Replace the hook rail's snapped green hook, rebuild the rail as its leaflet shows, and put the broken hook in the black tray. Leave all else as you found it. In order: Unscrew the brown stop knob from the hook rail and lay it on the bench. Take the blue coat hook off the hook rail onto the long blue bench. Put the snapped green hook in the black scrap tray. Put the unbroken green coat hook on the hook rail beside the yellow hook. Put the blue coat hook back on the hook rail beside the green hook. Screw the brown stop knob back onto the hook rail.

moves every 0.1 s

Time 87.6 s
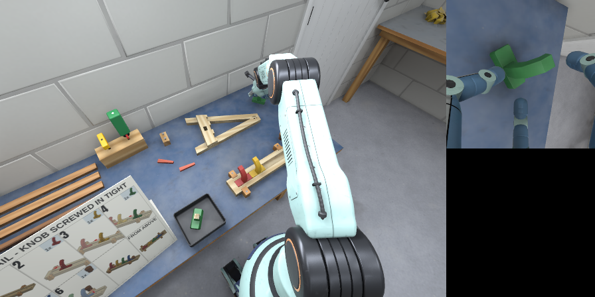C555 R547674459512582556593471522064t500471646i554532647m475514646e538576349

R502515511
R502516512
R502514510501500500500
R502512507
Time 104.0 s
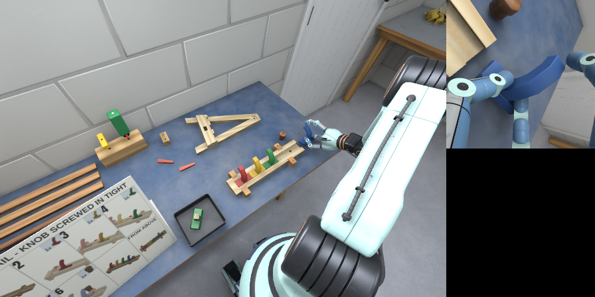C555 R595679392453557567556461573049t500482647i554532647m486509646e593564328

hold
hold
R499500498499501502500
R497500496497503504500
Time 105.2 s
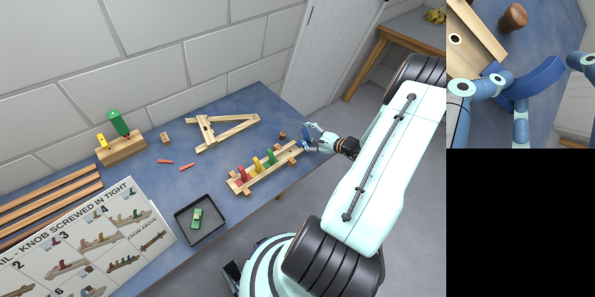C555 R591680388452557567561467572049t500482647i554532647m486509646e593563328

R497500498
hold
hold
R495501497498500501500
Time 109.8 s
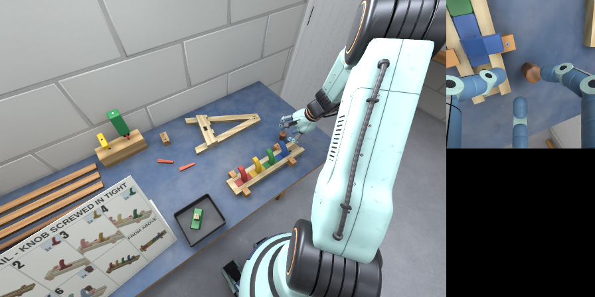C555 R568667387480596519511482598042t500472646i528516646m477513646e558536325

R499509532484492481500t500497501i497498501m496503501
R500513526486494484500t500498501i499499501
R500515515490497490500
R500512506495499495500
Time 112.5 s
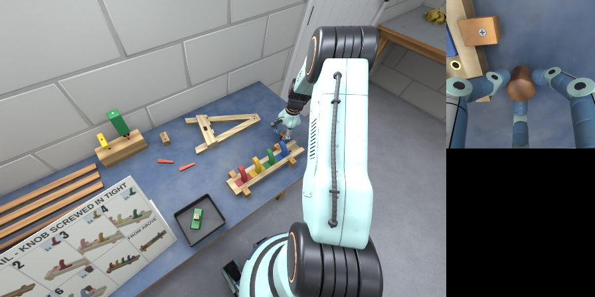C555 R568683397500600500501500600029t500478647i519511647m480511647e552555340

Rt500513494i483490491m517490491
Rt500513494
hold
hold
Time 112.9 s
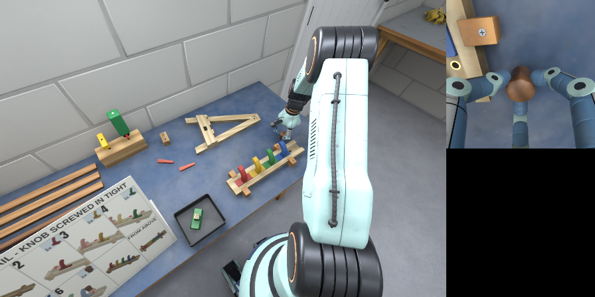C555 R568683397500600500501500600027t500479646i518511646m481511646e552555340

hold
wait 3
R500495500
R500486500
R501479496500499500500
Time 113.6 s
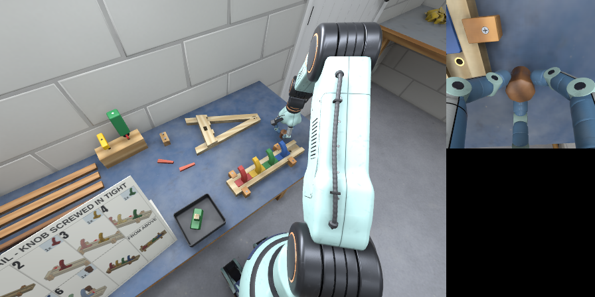C555 R568679396500600500501500600027t500479646i518511646m481511646e552553339

R503476489500497500500
R507481478500496500500
R511490465500495500500
R512500462500494500500
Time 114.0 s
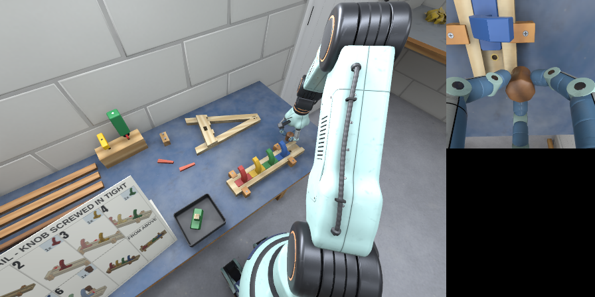C555 R572672385500600501494499600027t500479646i518511646m481511646e552543332

R509506469499494499500
R506510480499496499500
R502513492
R500511498
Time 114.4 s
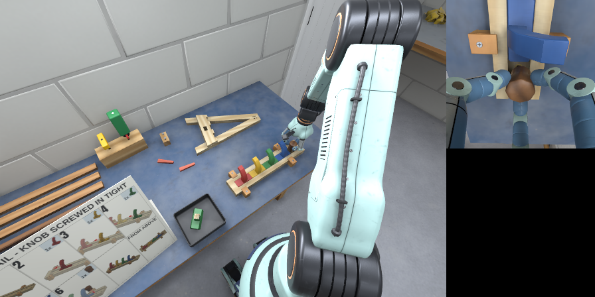C555 R574677378500600500489500599027t500479646i518511646m481511646e554542331

R500505500
hold
hold
hold
R500501500499497499500
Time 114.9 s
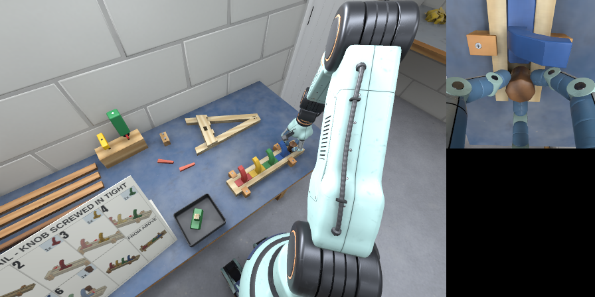C555 R574678378501600500489500599027t500479646i518511646m481511646e554543332

R500503499499494499500
R500504499500494499500
R500504499500495499500
R500504499
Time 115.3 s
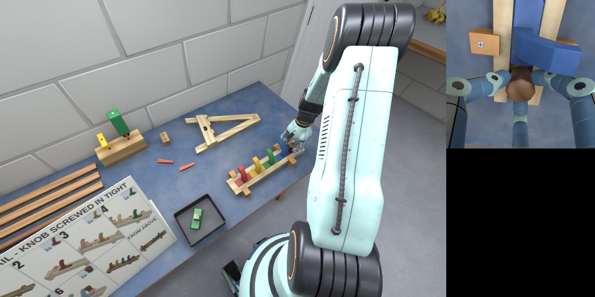C555 R574679377502600499481501598027t500479646i518511646m481511646e554544332

R500504500
hold
R500501500499504500500
R500502502493520500500
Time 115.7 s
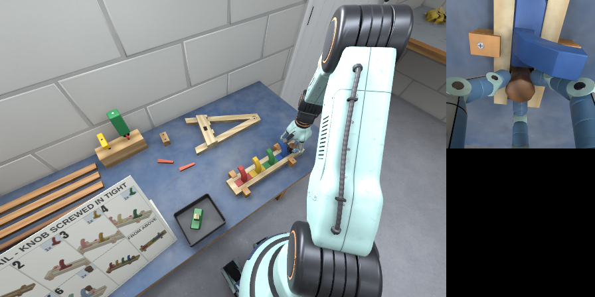C555 R574680377502600498483502599027t500479646i518510646m481511646e554544333

R501502503488537501500
R502502503485547504500
R503503502484552507500
R504503501486553509500i484494493m515492493
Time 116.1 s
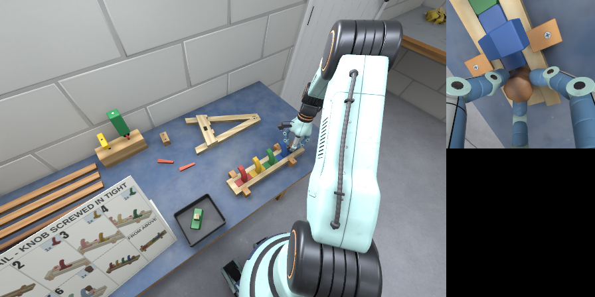C555 R574680378490597480545522586027t500477647i518509646m481510645e559552338

R504503500490555510500
R502503498495555507500
R501502497498554504500
R501501497499554501500t500516493m514493494
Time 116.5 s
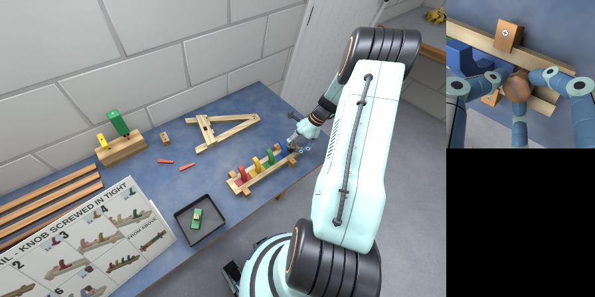C555 R575680378467594491590534525027t500477647i518509645m481510645e567553336

R500501497499555500500
R499501497500554500500
R499501497499554499500
R499502498498551499500
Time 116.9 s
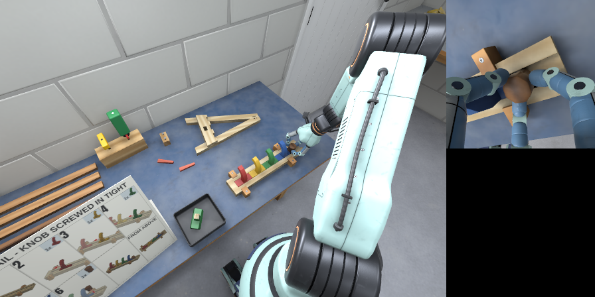C555 R574680377472595517581533451027t500477647i517509645m480510645e567545331

R499502498499544499500i486494494m515492494
R499501499499527499500
R500501499
hold
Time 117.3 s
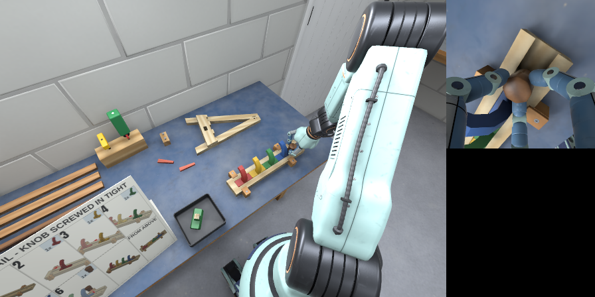C555 R575680377483595525553530421027t500477647i518509645m480510645e563542329

hold
R498501501t500512495i490496496m511494496
R497501501501499501500t500504499i496498499m504498499
R497500501501497501500t500499500i501500500m499500500
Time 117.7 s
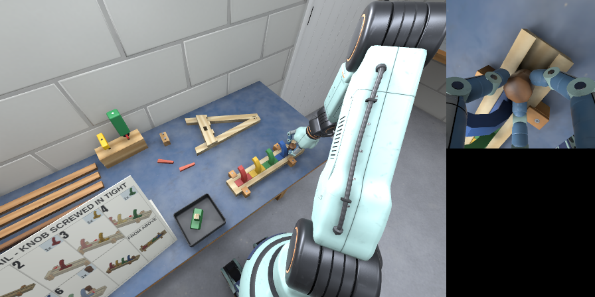C555 R574680377482595526554531421028t500477647i518510646m480510645e563542329

R498500501501494501500t500496500i502501500m497501500
R499500502502479502500t500494500i503502500m495502500
R500499503503463503500t500494500i504503500m494503501
R501498503503451504500t500497500i504502500m497503501
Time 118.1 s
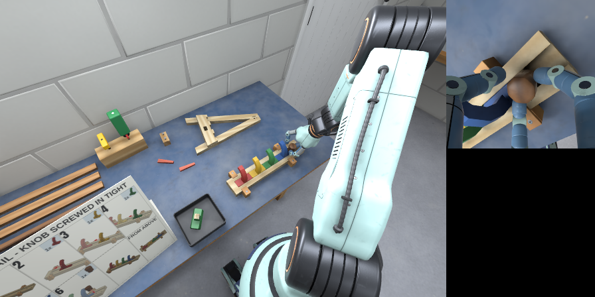C555 R574680378473594521574534443038t500472647i522513646m476512646e566544330

R501498503502445505500i503502500m499502501
R501498503501443505500t500501499i501501500
R500498503500444503500
R499499503500444502500
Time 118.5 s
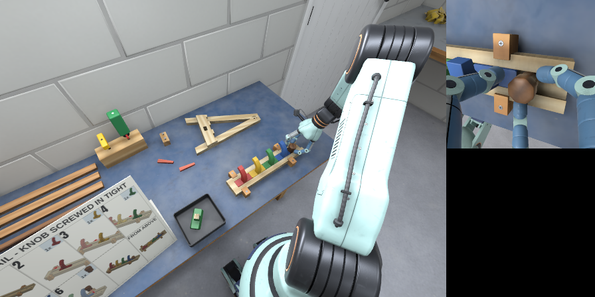C555 R573679378461592492590540518042t500471647i525514646m475514647e569554335

R498500503500443501500
R498501502501444499500
R497502502502443498500
R496503501504444498500
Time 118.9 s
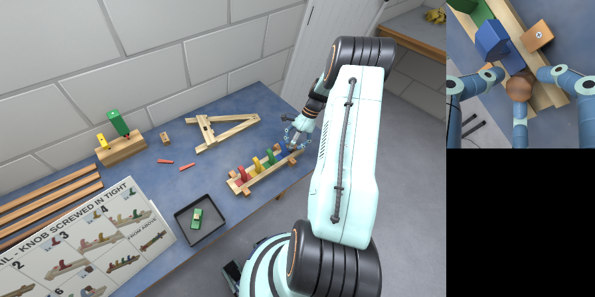C555 R574679378481592466543539581042t500472646i525514646m475514647e562560341

R496503500505445498500
R497502499506447499500
R497502499505454500500
R498502499503472500500
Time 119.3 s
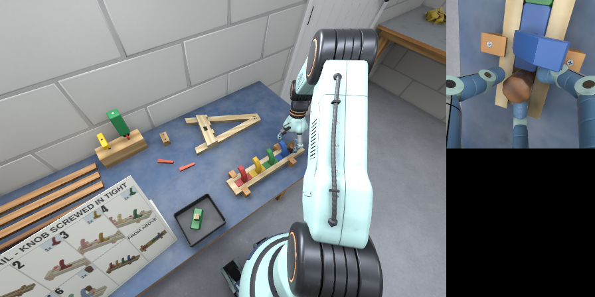C555 R573680378509595469472532591042t500471646i525514646m475514647e552556341

R499501500501490500500
hold
R500500500
Rt500505500i495497500m505498500
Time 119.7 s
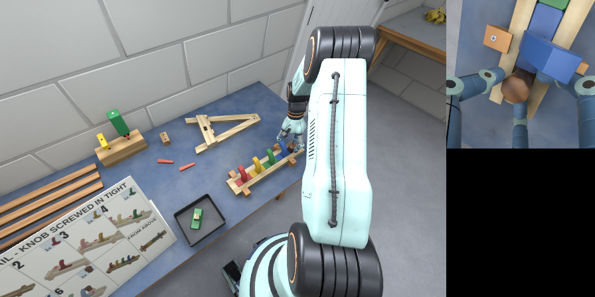C555 R573681378511595471464531588041t500472646i525514646m475514647e551555340

R500500500500500500500t500509500i492495500
R500500500500499500500t500504500i496498500m505498500
R500500500501498500500t500498500i496498500m505497500
Rt500504499i498499499m503498499
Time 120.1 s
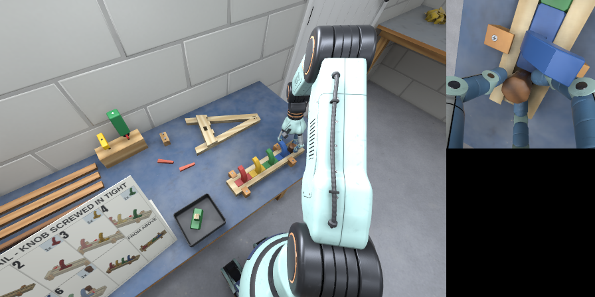C555 R573680378512595472462530587032t500474647i519511646m479512647e551555340

R500500501500500500500t500510497i492495497m508495496
R500500500499505500500t500512496i490494495m510494495
R501500501499522500500t500510497i493496497m508495496
R501500501498541500500t500510496i492496496m509493495
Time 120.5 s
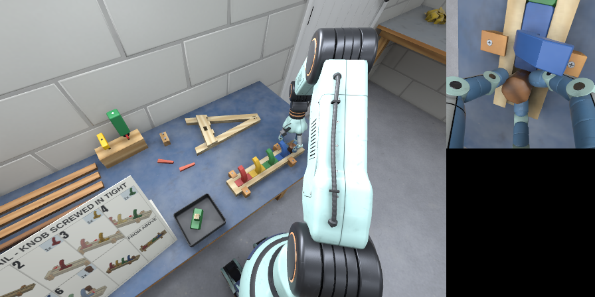C555 R573681378505595469484532593029t500476647i517510646m480512646e552556341

R502500501497552500500t500511496i491495496m511492495
R502500500498555501500t500512495i490494495m513491494
R502500499498556501500t500513494i489493494m515490492
R502500498498557501500i490493494
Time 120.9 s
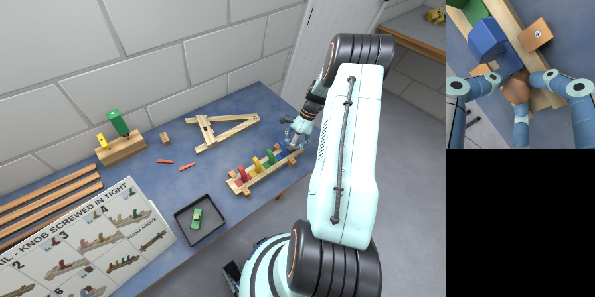C555 R574681378478594473559535573028t500477646i515510645m480513646e561558340

R501499498499557501500m514489493
R500499497500557501500t500512495i490492495
R499499497500556500500
R498499497500556499500
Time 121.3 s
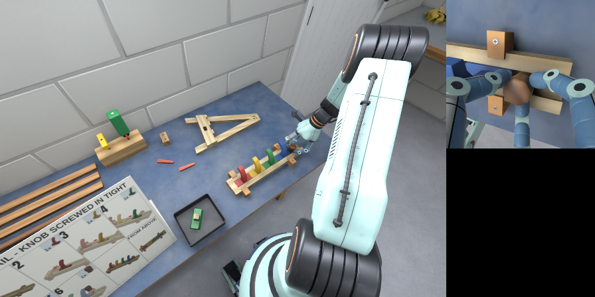C555 R574681378466594499594534502028t500478646i516511645m480515646e567552335

R498499496499557499500m514486493
R497499496499556499500
R496500497499553498500
R496500497498546498500
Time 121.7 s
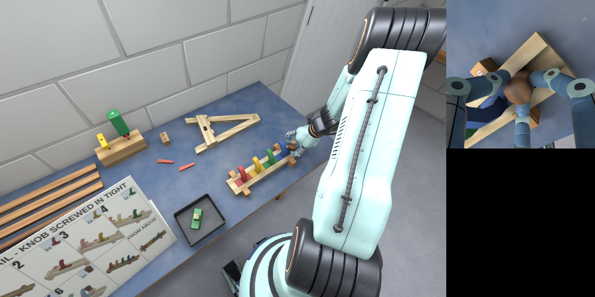C555 R574681378478595523565532431028t500478646i517511646m481515646e565544330

R497500498499528499500
R497500499500509500500t500510496i487492494m512485493
hold
hold
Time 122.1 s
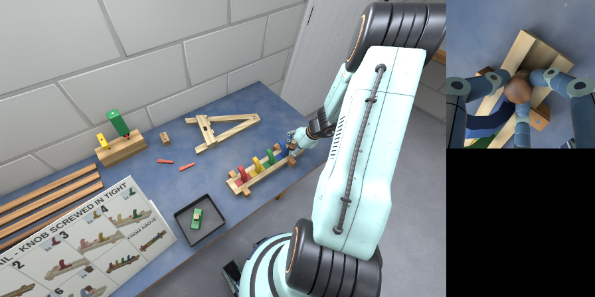C555 R574681377483595526553531421028t500478646i518510646m481514646e563542329

Rt500505498i493496497m506493497
R497499500500498500500t500501500i499500500m501500500
R498499500500497500500t500498500i502501500m498501500
R498499500500493501500t500496500i503502500m496502500
R499499501502478502500t500495500i503501500
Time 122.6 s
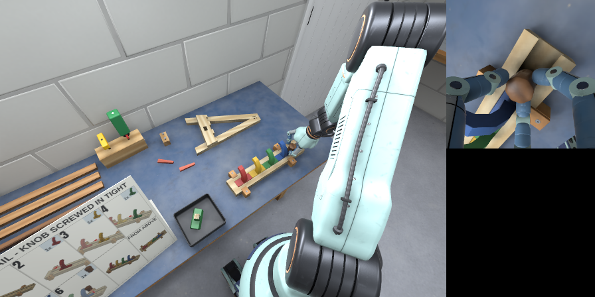C555 R574680377481595525556531423034t500476647i521512647m480516646e563542329

R500498502503462503500
R501498503503451504500i501499499
R501498503503445505500i501501500m499499500
R501498503501443504500i502501500
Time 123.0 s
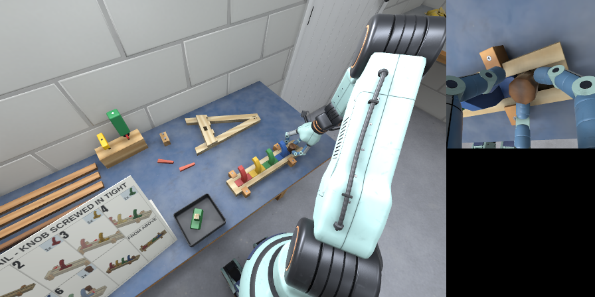C555 R573679378463592509590538478039t500472647i523513646m477517647e569548332

R500499503500443503500
R499500503500444502500m500499500
R498500503500443501500
R497501502501443499500
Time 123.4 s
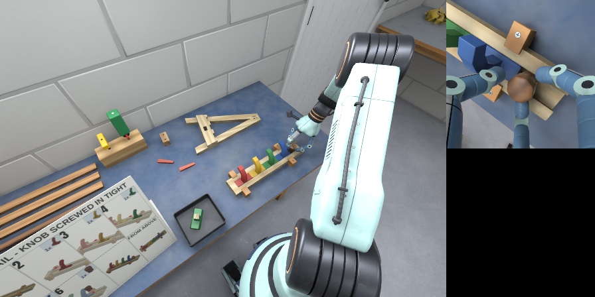C555 R574679378467591476573541555040t500472647i524514646m476516647e567558339

R497502502502443498500
R496502501504443498500
R496503500505443498500
R497503499506447499500t500499500m499499500
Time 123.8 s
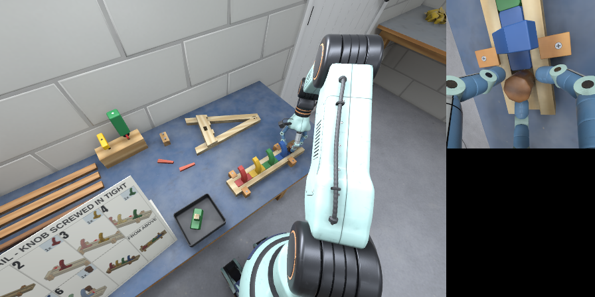C555 R574680378497593465505536593040t500472647i524514646m476515647e556559342

R497502500505454500500i500501500
R498501500503472500500
hold
hold
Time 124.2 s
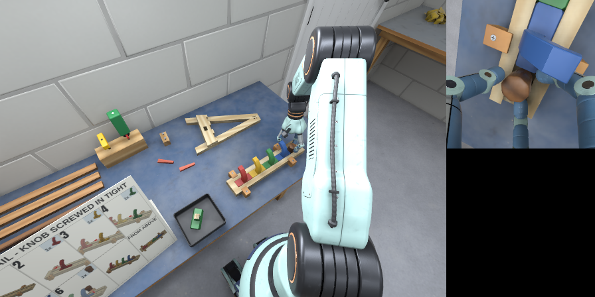C555 R573680378511595471464531588041t500471647i524514646m475514647e551555340

R500500499500500500500
hold
Rt500505500i496497500m504497500
hold
